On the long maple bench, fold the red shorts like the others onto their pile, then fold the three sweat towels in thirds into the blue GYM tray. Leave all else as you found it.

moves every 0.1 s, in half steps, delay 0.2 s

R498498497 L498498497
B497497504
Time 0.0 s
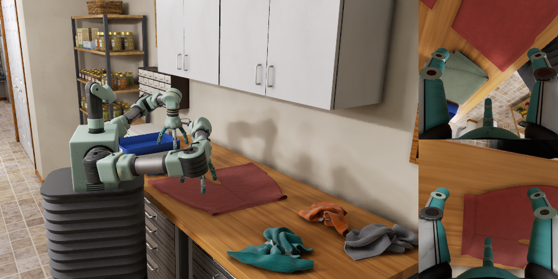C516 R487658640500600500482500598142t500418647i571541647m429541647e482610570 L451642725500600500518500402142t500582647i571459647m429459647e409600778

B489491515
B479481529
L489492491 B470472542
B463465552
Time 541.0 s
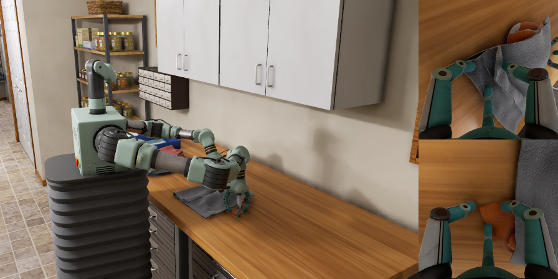C516 R526685630501600496494504600052t500466646i529517646m470517647e500620566 L512682702534583455550444434056t500536646i531483646m469482646e424629748

R496502498504500502500i503501501
R498502497511500502500 L497498500
R497504495515500504500
R497504495517500503500 Li501498500
Ri503501501m500501500
hold
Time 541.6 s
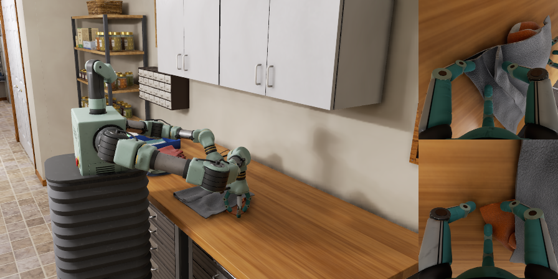C516 R527686630500600502494498600052t500466646i529517646m470517646e499621563 L512682703534583455550444434056t500536646i531483646m469482646e424629748

R497502500i503501501 Lm499499501
Rt500499501 Li501498501
hold
Rt500503500i497498500m503498500
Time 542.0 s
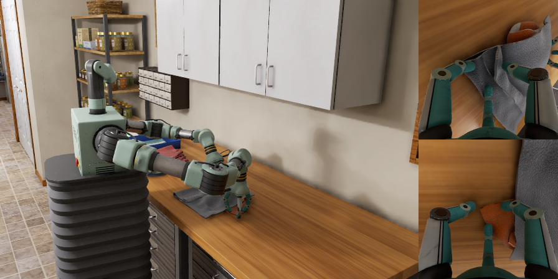C516 R527686629499600507494493600053t500466646i530517647m470518646e498622561 L512682703534583455550444434056t500536646i531482646m469482647e424629748

R497502502t500505500i495497500m504498500
hold
R498502504t500505500i495497499m504498500 Lm499499500
Rt500505500i495497499m504498500
R498502504i495497500m504498500
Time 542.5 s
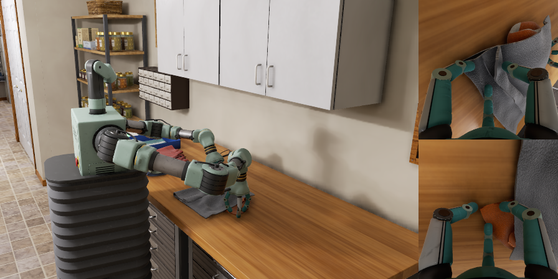C516 R526686630499600506494493600046t500470646i527516647m473516646e499622561 L512682703534583455550444434056t500536646i531482647m469482647e424629748

R495502503t500505500m503498500
R495502503t500504500i496498500m503498500
R495502503t500504500i495498500m503498500
R498502504t500504500m503498500
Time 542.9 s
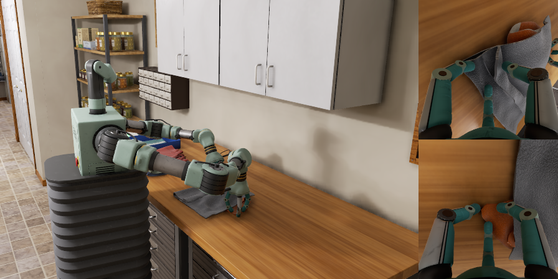C516 R527686630499600507494493600037t500475646i523513647m476514646e499622562 L512682703534583455550444434056t500536646i531482647m469482647e424629748

R498502504t500504500i496498500m503498500
Rt500504500i496498500m503499500
R497502502t500504500i496498500m503499501 Lm498498500
R497502502t500504500i496498500m503499501
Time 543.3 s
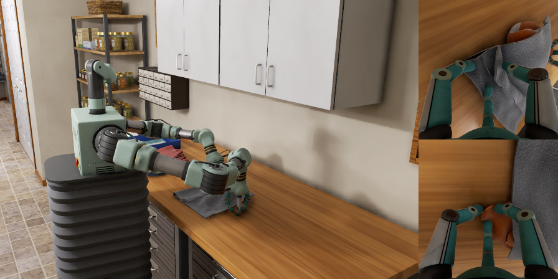C516 R526686631499600507494493600028t500480646i519510646m479511646e499623562 L512682703534583455550444434056t500536646i531482647m469482647e424629748

R498502504t500504500i496498500m503499500
Rt500504500i496498500m504499500 Li501498500
R497502502500498500500t500504500i496498500m504499500 Lm499499500
R497502502t500504500i496498500
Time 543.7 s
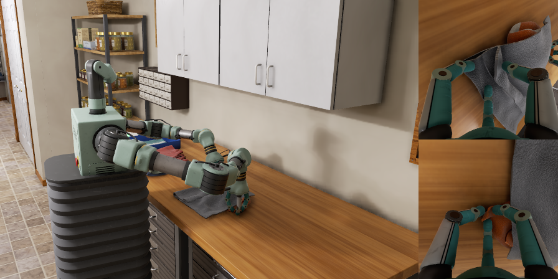C516 R526686632499600507494493600020t500485646i515508646m482509646e499623563 L512682703534583455550444434057t500536646i531482647m468482647e424629748

R497502502t500504500i496498500m504499500
R498502504t500505500i496498500m504499500
Rt500505500i496498500
Rt500505500i495498500m504499500
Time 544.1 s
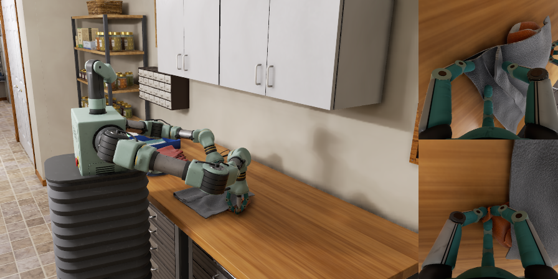C516 R526686632499600507493493600011t500489647i512506646m485508646e499623563 L512682703534583455550444434057t500536646i531482647m468482646e424629748

Rt500502499i499500500m504498500
Rt500501499m505498500 Li501499500
Rm505498500
Rt500507497i493497497m506497497
Rt500515492i483491490m515492490
Rt500522487i474486482m524487483 Lm500500501
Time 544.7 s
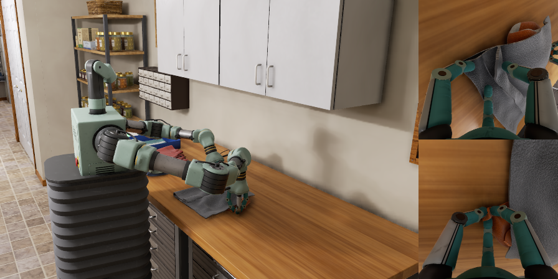C516 R526686633499600507493493600008t500490648i511506647m487506647e499623564 L512682703534583455550444434057t500536646i531482646m468482646e424629748

Rt500523485i473484479m526486480
Rt500522486
Rm525485481 Li501498501
Ri474484480
R498500497
R500494490502500499500
R505484479504498499500 Lm500500499
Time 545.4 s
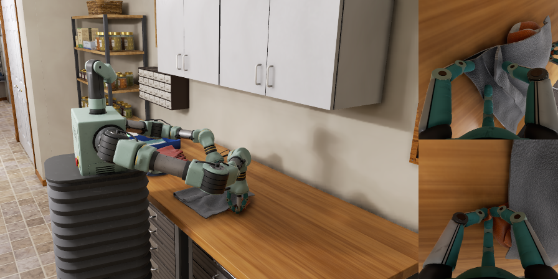C516 R526686633499600507493493600005t500493646i510506646m489507646e499623564 L512682703534583455550444434056t500536646i531482647m469482647e424629748

R512474465509496499500
R515466455512496499500
R518466449510496500500 Lm500499500
R518470446508494501500
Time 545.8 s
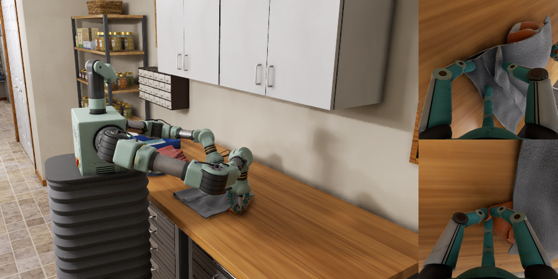C516 R528683629499599511492489599004t500493646i510506646m489507646e498622559 L512682703534583455550444434056t500536646i531482647m469482646e424629748

R522476444506494501500
R523480442506494501500
R523482442506494501500
R522482441507494500500
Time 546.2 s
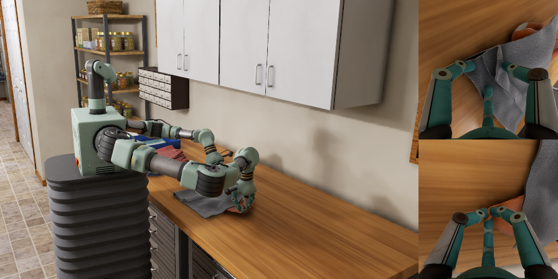C516 R532678618498599516489484598004t500493646i510506646m489507646e496619550 L512682703534583455550444434056t500536646i531482647m469482646e423629748

R522484441507494500500
R522484441506494501500 Li502499500
R522484441506494501500
R522482441506494501500
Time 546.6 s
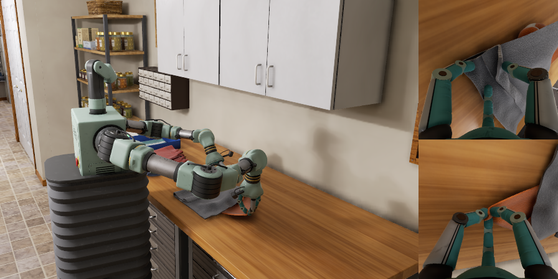C516 R537676607497598520485479597004t500493646i509507646m489507646e493617542 L512682702534583455550444434056t500536646i531482647m469482646e423629748

R519482440504494499500 Lm499500501
R518482441
R516482443500496500500
R516482443500496500500
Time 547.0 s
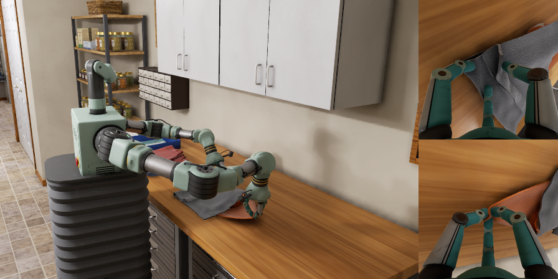C516 R541673598496597523481476595004t500493646i509507646m489507646e491615537 L512682702534583455550444434056t500536646i531482647m469482646e424629748

R516480443500496500500 Li501499500
R515480441
R515480441500496500500
R515480441
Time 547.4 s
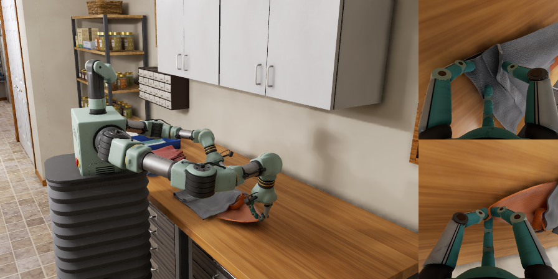C516 R545670585495597524479476595004t500493646i509507646m489506646e489612533 L512682702534583455550444434056t500536646i531482646m469482647e424629748

R515480441499496498500
R514480444
R514478444499496498500
R513480445
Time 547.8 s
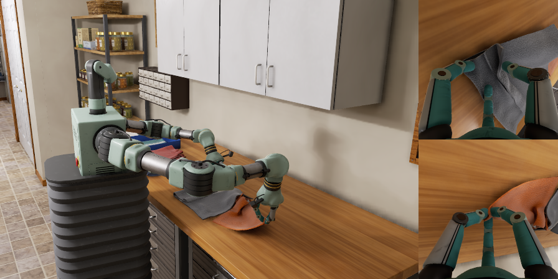C516 R548667575494597524477476594004t500493646i509507646m489506646e487609530 L512682702534583455550444434056t500536646i531482646m469482647e424629748

R508482453498496501500 Li501499501m500500499
R505486465
R502490482
hold
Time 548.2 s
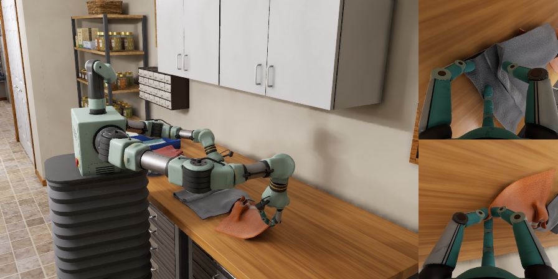C516 R552664564494597523475476594004t500493646i509507646m489506646e487607529 L512682702534583455550444434056t500536646i532482647m469482647e424629748

hold
hold
hold
Lm500499501
